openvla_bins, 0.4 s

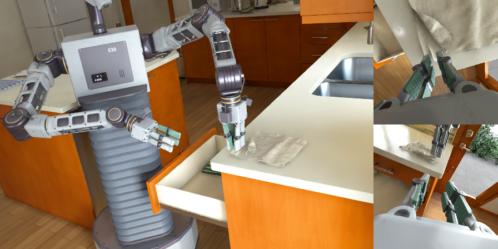R -54 60 1348, 89 38 -24, -40 42 -81, 40. L 165 61 1263, 15 91 39, 79 13 -60, 16. Camera 1546, -14 -91 -39

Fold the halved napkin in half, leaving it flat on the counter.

128 128 128 128 128 128 91 126 142 135 126 122 126 37
